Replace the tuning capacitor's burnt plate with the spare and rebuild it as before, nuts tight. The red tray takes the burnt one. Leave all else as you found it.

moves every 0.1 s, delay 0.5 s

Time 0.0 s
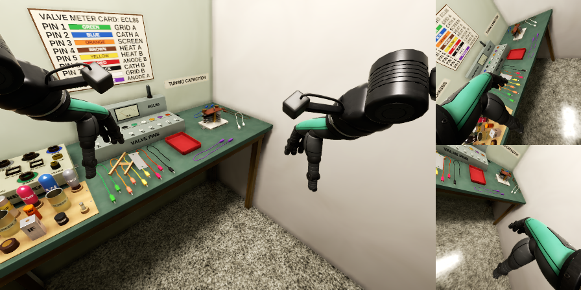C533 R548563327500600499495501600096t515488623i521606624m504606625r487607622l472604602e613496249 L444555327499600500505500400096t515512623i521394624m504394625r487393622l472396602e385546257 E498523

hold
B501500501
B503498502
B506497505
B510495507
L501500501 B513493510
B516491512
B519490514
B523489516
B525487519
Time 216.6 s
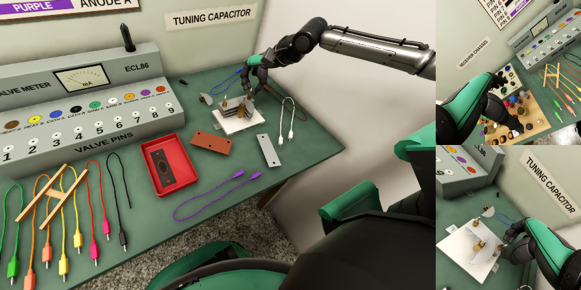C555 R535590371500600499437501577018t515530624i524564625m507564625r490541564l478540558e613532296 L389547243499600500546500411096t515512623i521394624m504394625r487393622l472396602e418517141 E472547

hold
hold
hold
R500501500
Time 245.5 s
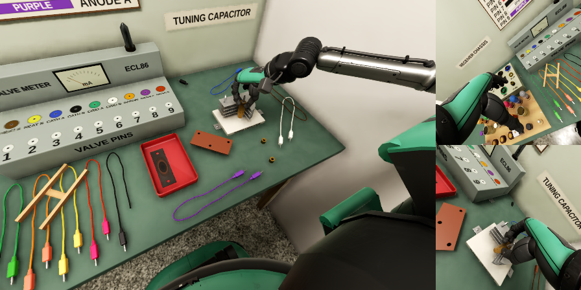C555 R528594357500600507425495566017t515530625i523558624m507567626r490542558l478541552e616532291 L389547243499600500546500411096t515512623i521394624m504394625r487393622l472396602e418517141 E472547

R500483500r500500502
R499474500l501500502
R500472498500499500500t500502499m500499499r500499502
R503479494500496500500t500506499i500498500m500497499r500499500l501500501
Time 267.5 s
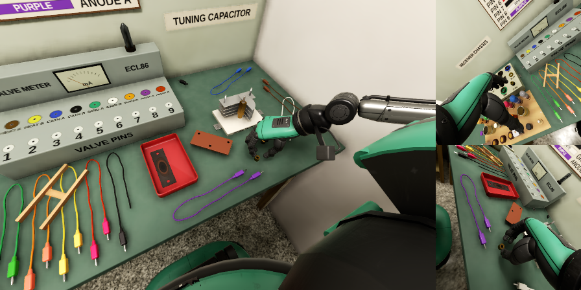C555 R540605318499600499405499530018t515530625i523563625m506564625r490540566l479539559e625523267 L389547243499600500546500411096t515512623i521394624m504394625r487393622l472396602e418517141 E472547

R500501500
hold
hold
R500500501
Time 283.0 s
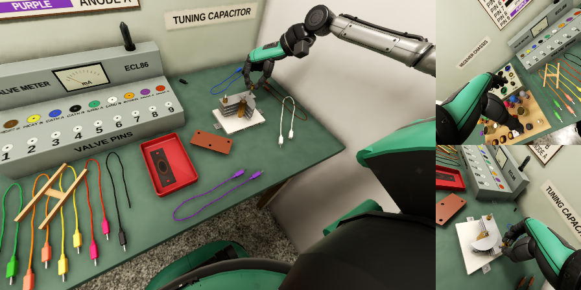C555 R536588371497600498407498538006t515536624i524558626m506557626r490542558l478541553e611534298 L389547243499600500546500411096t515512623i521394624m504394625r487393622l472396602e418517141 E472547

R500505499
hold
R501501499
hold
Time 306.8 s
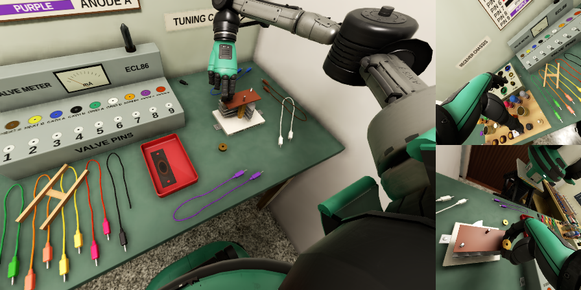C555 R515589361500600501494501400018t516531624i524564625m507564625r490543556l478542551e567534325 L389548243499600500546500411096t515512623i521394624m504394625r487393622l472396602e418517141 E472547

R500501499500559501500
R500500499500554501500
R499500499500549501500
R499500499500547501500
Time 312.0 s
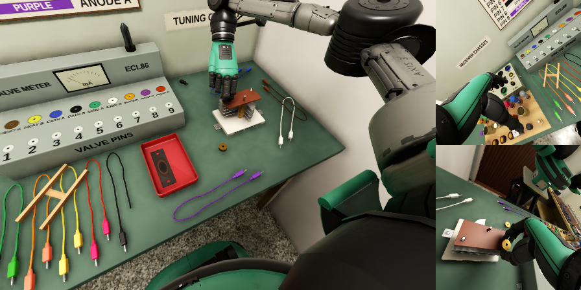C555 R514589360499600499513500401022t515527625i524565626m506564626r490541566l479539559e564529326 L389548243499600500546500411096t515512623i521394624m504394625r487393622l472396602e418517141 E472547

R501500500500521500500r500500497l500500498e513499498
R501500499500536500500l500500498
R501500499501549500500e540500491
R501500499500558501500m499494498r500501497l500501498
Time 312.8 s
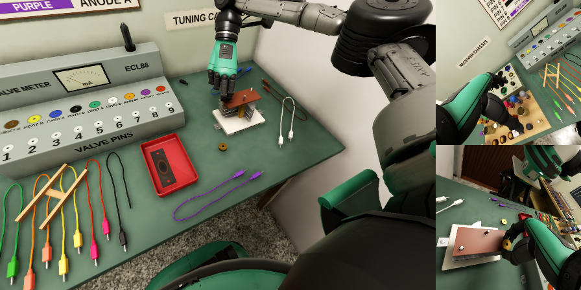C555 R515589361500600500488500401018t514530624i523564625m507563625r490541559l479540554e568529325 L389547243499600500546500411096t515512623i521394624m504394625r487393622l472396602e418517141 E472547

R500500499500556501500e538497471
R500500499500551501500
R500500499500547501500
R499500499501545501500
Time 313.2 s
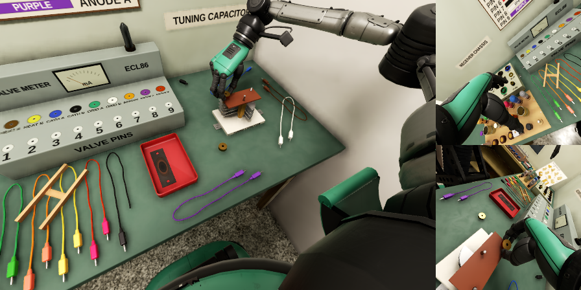C555 R515589360501600500419501441018t514530624i523564625m506563625r490541557l478541552e588529318 L389547243499600500546500411096t515512623i521394624m504394625r487393622l472396602e418517141 E472547

R499500499501544500500t503511497i500495498r499501500
R499500499500545500500
R499500499500546500500t502510497m500495498
R499500499501549500500t502511497m500494498
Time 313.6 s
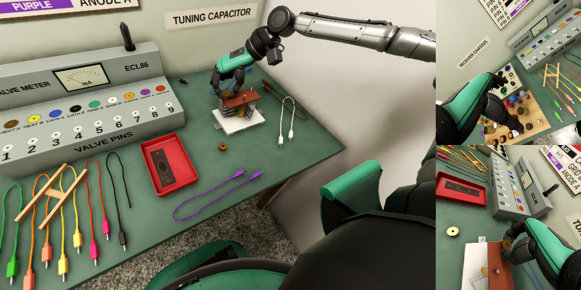C555 R515589360501600499401501517018t514530624i523564625m506563625r490542556l478542551e603528307 L389547243499600500546500411096t515512623i521394624m504394625r487393622l472396602e418517141 E472547

R499500499501555499500t502512497
R498500499500560500500i499494499
R498500500500563500500m500493497
R498500500500564499500e445489533
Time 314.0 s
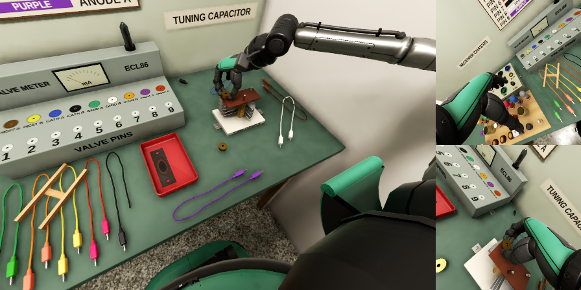C555 R515589360500600499430501571018t515531624i524564625m506564625r490543556l478542551e607528303 L389547243499600500546500411096t515512623i521394624m504394625r487393622l472396602e418517141 E472547

R499500500500564499500
R499499501500563499500
R499500500500562499500t503511497i499496498m500495498e450498517
R499500500499559499500t502507498i499497499m500497499e454485511
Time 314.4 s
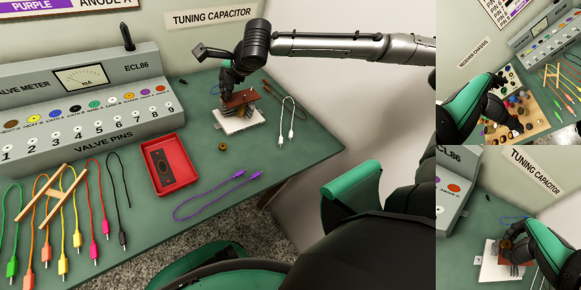C555 R515589360499600499496501600018t515531624i524564625m506564625r489543556l478542551e598527311 L389547243499600500546500411096t515512623i521394624m504394625r487393622l472396602e418517141 E472547

R499499500499551499500t500502500i500499500m500499500e460478506
R500499501500535499500t499499500i500500501m500501500e472480502
R500499500500504499500t500498500i500501500m500501500
R500499500500474500500t500498500i500502500m500502500
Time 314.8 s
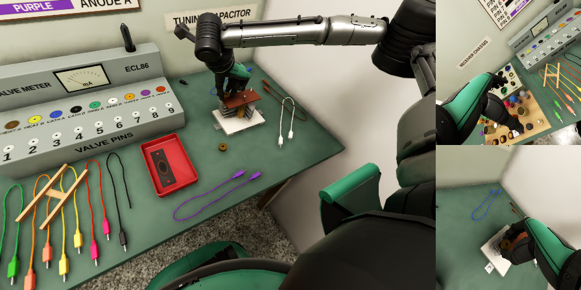C555 R515589360498600500574501567018t515530624i524564625m506563625r489543556l478542551e578526322 L389548243499600500546500411096t515512623i521394624m504394625r487393622l472396602e418517141 E472547

R501500499500453500500t501498500i500503500m500502500e525491494
R501500500500444500500t500497500i500503500m500503500
R501500499500439500500
R500499499500438500500t500498500r500498503l501498502
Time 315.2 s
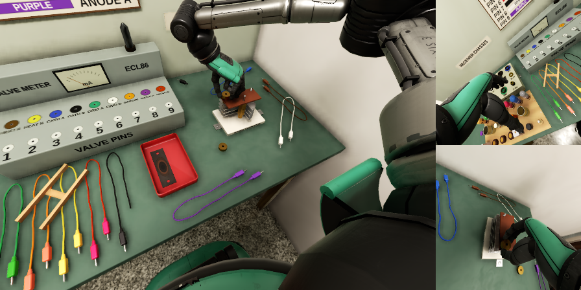C555 R515589360500600500600500504020t514529625i524565626m506565625r489543556l478542551e563519325 L389547243499600500546500411096t515512623i521394624m504394625r487393622l472396602e418517141 E472547

R500499499501437500500r501497504l500499503
R500500499501437500500r500498506l501498506
R501500500500438500500l500499504
R502499500500441501500r500500503
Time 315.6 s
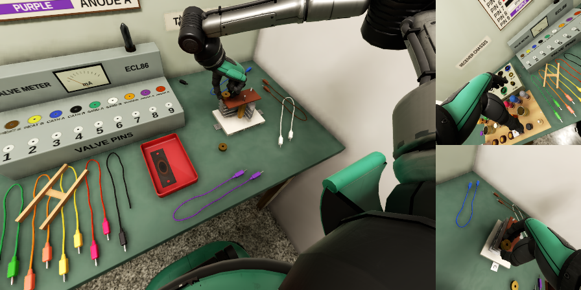C555 R515589360500600500584500554025t515527625i524568626m506567625r489543556l478542551e571516323 L389548243499600500546500411096t515512623i521394624m504394625r487393622l472396602e418517141 E472547

R502499501500446501500r500500502l500500502
R502499501501452501500r500500502
R501499502501455501500r500500502
R501499502500457501500r500500502l501500501
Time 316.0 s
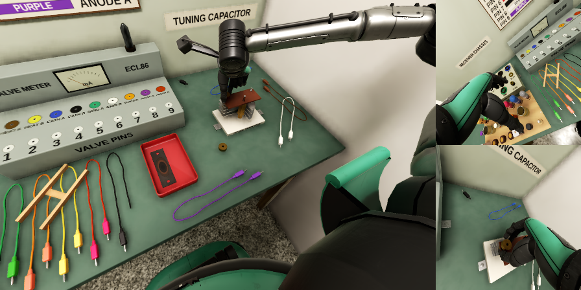C555 R515589360500600500513500599028t515525625i524569626m506569625r490540560l478540554e592519314 L389548243499600500546500411096t515512623i521394624m504394625r487393622l472396602e418517141 E472547

R501500502499458501500
R501500502499458501500
R500500502500455500500l500499501e485505514
R500499501501452500500
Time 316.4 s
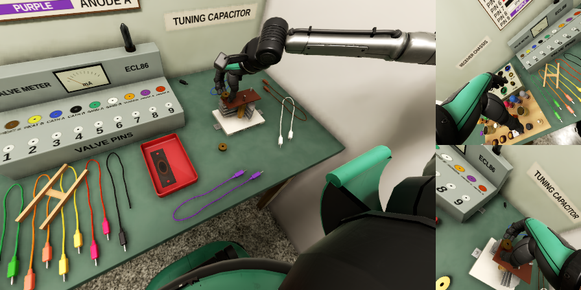C555 R515589360501600500441501580028t515525625i524569626m506569625r490540564l478540558e606526304 L389547243499600500546500411096t515512623i521394624m504394625r487393622l472396602e418517141 E472547

R500500500500447500500
R499499501500442500500
R498500500500438500500
R499500500500436500500
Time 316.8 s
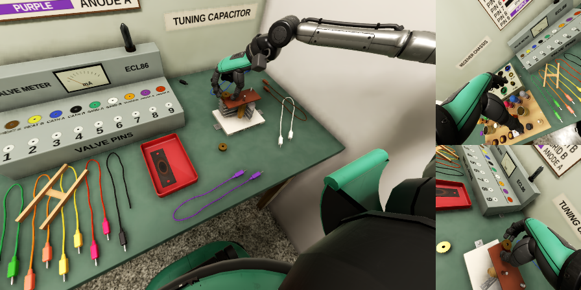C555 R515589360500600499406501534028t515525625i524569626m506569625r490540566l479540559e605526305 L389547243499600500546500411096t515512623i521394624m504394625r487393622l472396602e418517141 E472547

R499500500500437499500e442500525
R499500500500438499500t500502500i500498500m500499500e443495519
R500499500500445499500t500506500i500494500m500495500
R501499500500454498500
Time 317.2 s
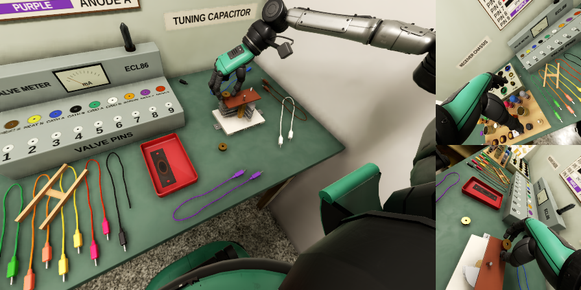C555 R515589360500600500407500463028t515525625i524569626m506569625r490540566l478539559e594528314 L389547243499600500546500411096t515512623i521394624m504394625r487393622l472396602e418517141 E472547

R501499500501470498500t500501500i499499500m500500499
R500500500501486499500t500505498i499499499m500500499
R501500500501496499500t501510497i499497499m500498499r500500497l501501498
Rt501514496i499494498m500495499
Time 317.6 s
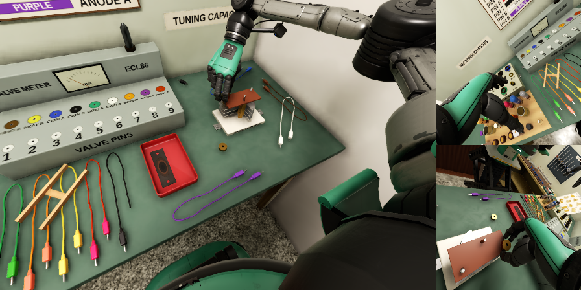C555 R514589360499600500468499405028t515525625i524569626m506569625r490540566l478539559e573529324 L389547243499600500546500411096t515512623i521394624m504394625r487393622l472396602e418517141 E472547

Rt501512497r500500497l501501497
R500499500500505500500t501513497i499494499m500496499r500500497l501500498
R500499500500518500500l500500498e510498498
R501500500500533500500i499494498r500500497l500500498
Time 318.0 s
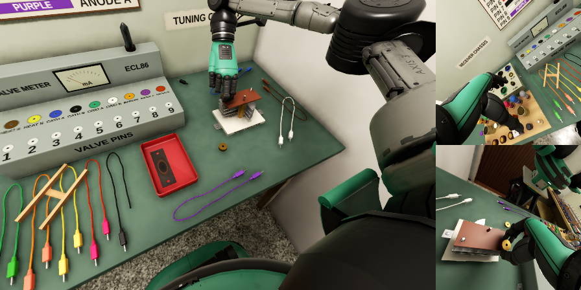C555 R514589360499600499513500401022t515528625i524565625m506566624r490540566l478539559e563528326 L389547243499600500546500411096t515512623i521394624m504394625r487393622l472396602e418517141 E472547

R501500499500547500500l500500498
R501500499500557501500m500495498r500501497l500501498e549500487
R501500499500562501500
R501499499500563501500r500501498l500501498
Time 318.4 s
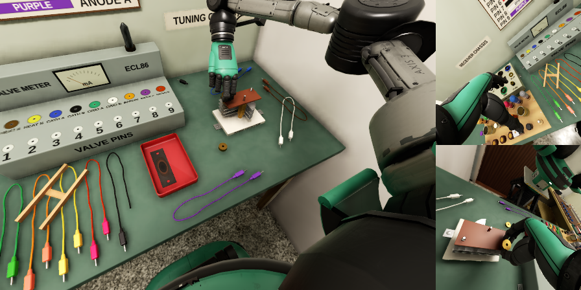C555 R515589360500600500512500401019t515530624i523564625m506564624r490540562l479540556e563528326 L389547243499600500546500411096t515512623i521394624m504394625r487393622l472396602e418517141 E472547

R501499499500563501500e555499470
R500500499500562501500
R500500499500557501500t503512496r500501499l500501499
R500499499500551501500e530497475
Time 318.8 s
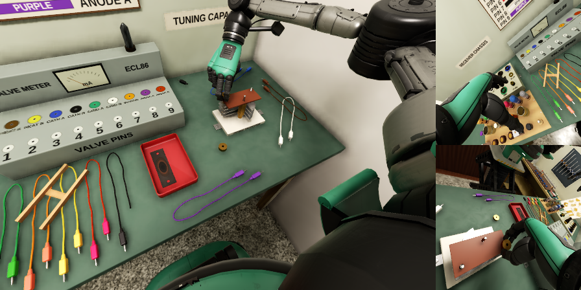C555 R515589360500600500454500411018t514530624i523564625m506564624r490540559l479540554e576528323 L389547243499600500546500411096t515512623i521394624m504394625r487393622l472396602e418517141 E472547

R500500499501547501500
R499499499501545500500t503512497r499501499
R499499499500544500500
R499500499500545500500
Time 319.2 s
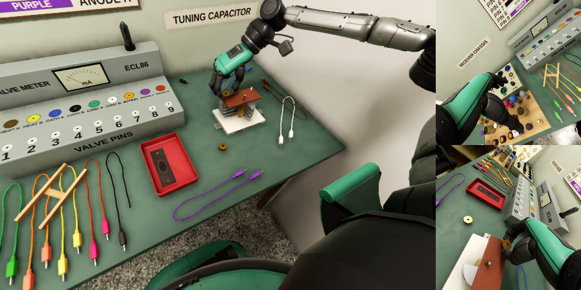C555 R515589360501600499403501477018t514530624i523564625m507564624r490541557l478541552e597527312 L389547243499600500546500411096t515512623i521394624m504394625r487393622l472396602e418517141 E472547

R499500499501546500500
R499499499501548499500
R499499499500553499500
R499500500500559499500
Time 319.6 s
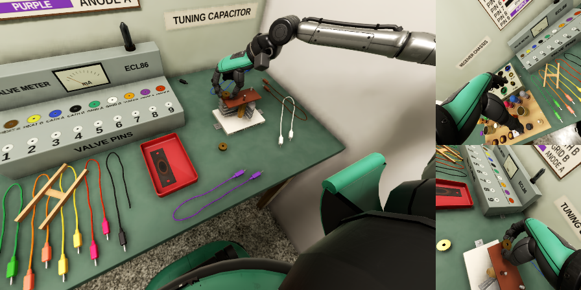C555 R515589360500600499410500544018t514531624i523564625m507564624r490542556l478542551e606527304 L389547243499600500546500411096t515512623i521394624m504394625r487393622l472396602e418517141 E472547

R499500500501563499500t504511497i499493498e455489533
R499499501501564499500
R499499501500563499500e443493529
R499499501500563499500
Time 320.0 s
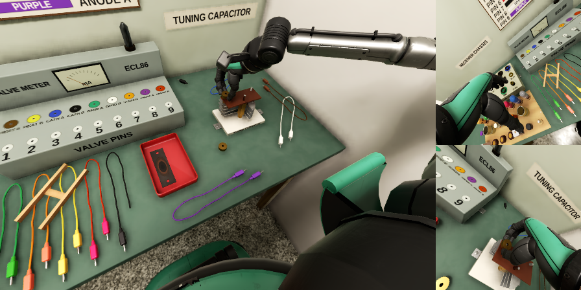C555 R515589360499600499454501589018t514531624i523564625m507565625r489543556l478542551e605527305 L389547243499600500546500411096t515512623i521394624m504394625r487393622l472396602e418517141 E472547

R499499501500563499500e449502518
R499500500499560499500t501509498i500495499m499496499e451494513
R499499500499552499500t500503500i500498500m500499500e459483507
R499499501500539499500t500499500i500501500m500501500e469482503
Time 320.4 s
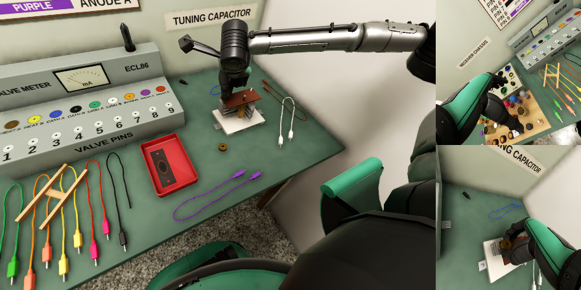C555 R515590360498600500535501594018t516531624i523564625m507564624r489543556l478542551e589524317 L389547243499600500546500411096t515512623i521394624m504394625r487393622l472396602e418517141 E472547

R500499501500510499500t500499500i499501500
R500499500500480500500t501498500i499502500m500502500e507489497
R501499499500457500500t501497500i500502500m500502500
R501499499500445500500
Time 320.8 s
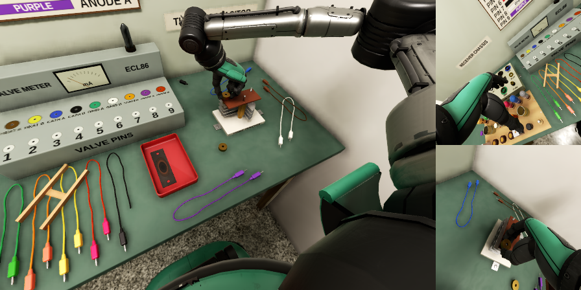C555 R514590360498600500594501535018t516531624i524564625m506564624r489543556l478542551e570523324 L389548243499600500546500411096t515512623i521394624m504394625r487393622l472396602e418517141 E472547

R501499500500439499500
R500500500501438500500t499498500r500500503l501498503
R500500499501437500500r500499504l500499503
R501500499500437500500m500501500r501498507l501498505
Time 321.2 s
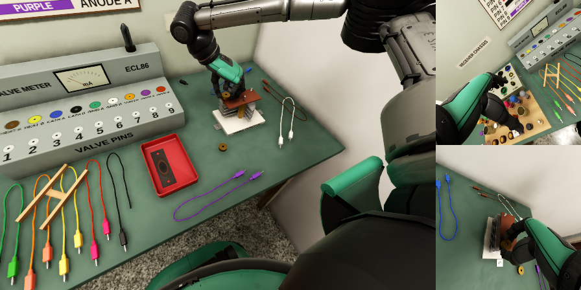C555 R515590360500600500599500515022t516529624i523566625m506566625r489543556l478542551e564518324 L389548243499600500546500411096t515512623i521394624m504394625r487393622l472396602e418517141 E472547

R502500499500438500500i500501500r500499504l500499503
R501499500501440501500r500501503l500500503
R501499500501445501500r500500502l500500502
R501499501501451501500r500500502
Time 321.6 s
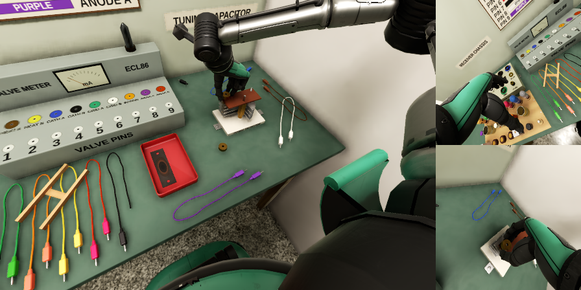C555 R515589360500600500557500582026t516526624i524568625m506568625r489542557l478541552e580516320 L389547243499600500546500411096t515512623i521394624m504394625r487393622l472396602e418517141 E472547

R501499502500455501500l501500501
R501500502500457501500r500500502l501500501
R501500502500458501500
R502500502500458500500r500499501
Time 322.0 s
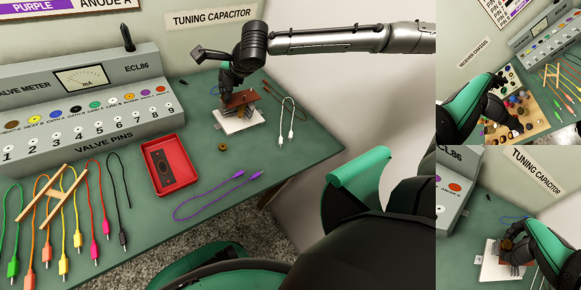C555 R515590360501600499475501597028t515525624i524569625m506569625r490541563l478540557e601523309 L389547243499600500546500411096t515512623i521394624m504394625r487393622l472396602e418517141 E472547

R501499502500455500500l500499501e486504513
R500500501500453500500e481510518
R500501501500448500500
R500500501500443500500
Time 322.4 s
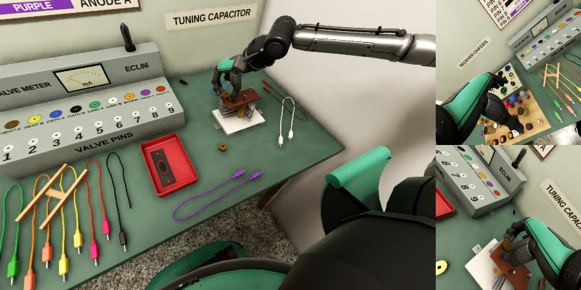C555 R515589360500600500421500561028t515525624i524569625m506569625r490541565l479540558e607526304 L389547243499600500546500411096t515512623i521394624m504394625r487393622l472396602e418517141 E472547

R499498501500438500500
R499499500500437500500
R499500500500437499500e442499526
R500500500500438499500
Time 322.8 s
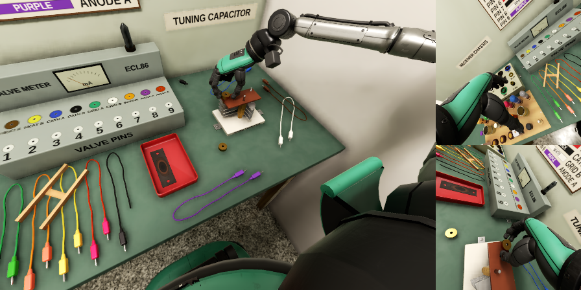C555 R515589360500600500400500505028t515525624i524569625m506569625r490540566l479539560e602528308 L389547243499600500546500411096t515512623i521394624m504394625r487393622l472396602e418517141 E472547

R500499500500443499500t500505500i500495500m500496500e450494514
R500500500500452498500
R500499501501466498500t500505500i500495500m500496500
R500499501501483498500t500502499i500500499m500501500
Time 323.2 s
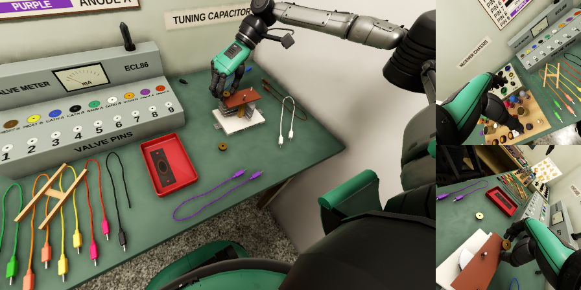C555 R515589360499600500429499430028t515525624i524569625m506569625r490540566l478539560e585530319 L389547243499600500546500411096t515512623i521394624m504394625r487393622l472396602e418517141 E472547

R501499500501495499500t500507498i499498499m500499499r500500499l501501499
Rt500511496i499495498m500497498r500500497l501500497
Rt500513496m500495498
R500499500500502499500i500495499r500500497l501500497
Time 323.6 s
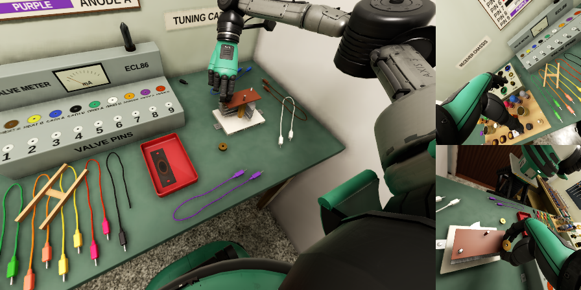C555 R515589360499600499498499400023t516527625i524565625m506566625r490540566l478539560e566529325 L389547243499600500546500411096t515512623i521394624m504394625r487393622l472396602e418517141 E472547

R500499499500515500500t501512497r500500497l501500497
R501499499501530500500t501507498i499497499m500498500e522501496
R501499499501545500500t501508498i499496499r500500497l500500498
R501499499500555500500t502510497r500501497l500500498e545499488
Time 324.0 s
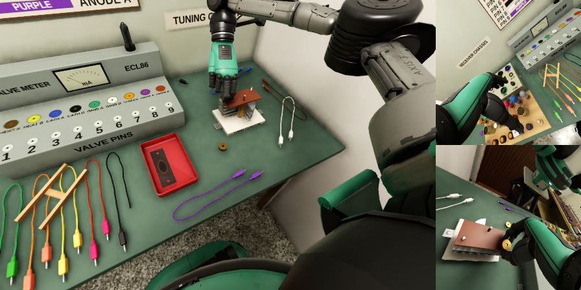C555 R515589360500600500513500401020t516529624i523564625m506565624r490540565l479539559e563529326 L389547243499600500546500411096t515512623i521394624m504394625r487393622l472396602e418517141 E472547

R501500499500561501500t502512497i499495499m499496499l500501498
R501499499500563501500r500501498l500501498e558498475
R501499499500564501500t503513497i499494499r500501498
R500500499500563501500m500495499l500501499
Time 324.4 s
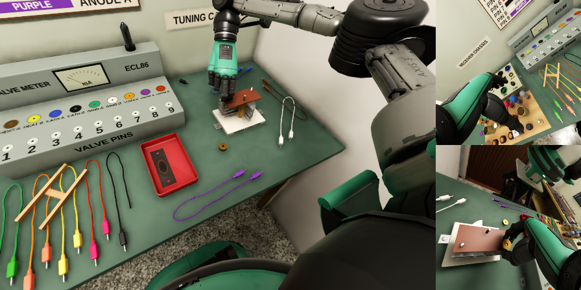C555 R515589360500600500494500400019t515530624i524564625m506564624r490540561l479539555e567529325 L389547243499600500546500411096t515512623i521394624m504394625r487393622l472396602e418517141 E472547

R500499499500558501500r499501499e541497470
R500499499501553501500
R500500499501549501500
R499500499501546501500i499493498m500495498r500501499l500501499
